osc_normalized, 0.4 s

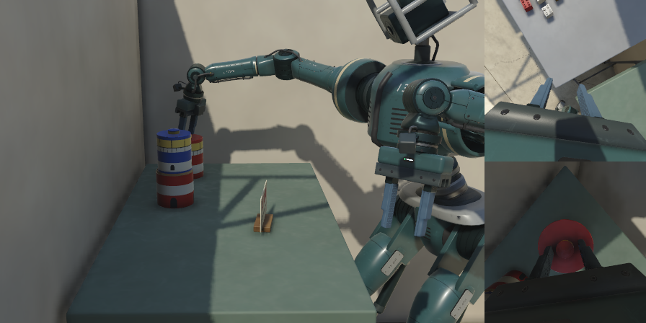R 411 -724 155, 14 -20 -97, -82 -57 0, 49. L 435 460 243, 22 11 -97, 42 -91 0, 48. Base. Camera 1042 1184 602, -39 -88 -27, -91 40 0

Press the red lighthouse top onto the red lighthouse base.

[-0.001, -0.001, -0.024, 0.000, 0.000, 0.000, 0.84, 0.000, 0.000, 0.000, 0.000, 0.000, 0.000, 0.12, 0.000, 0.000, 0.000]
